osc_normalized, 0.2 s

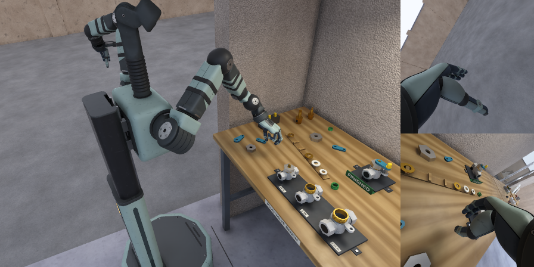R 522 -211 88, 1 -2 -100, 43 -90 2, 31, tips 13 18 104, 20 61 105, 5 61 105, -8 33 55. L 75 630 319, 0 2 -100, -31 -95 -2, 81, tips 13 10 103, 18 -89 104, 3 -89 105, -11 -90 102. Base. Camera -192 -861 810, 39 71 -58, 85 -52 -7

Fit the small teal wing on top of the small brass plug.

[0.041, 0.116, -0.039, -0.005, 0.005, 0.411, 0.24, 0.000, 0.000, 0.000, 0.000, 0.000, 0.000, 0.000, 0.000, 0.000, 0.000, 0.000, 0.000, 0.000, 0.000, 0.000, 0.000, 0.000, 0.000, -1.00, 0.000, 0.000, 0.000, 0.000, 0.000, 0.000, 0.000, 0.000, 0.000, 0.000, 0.000, 0.000, 0.000, 0.000, 0.000]
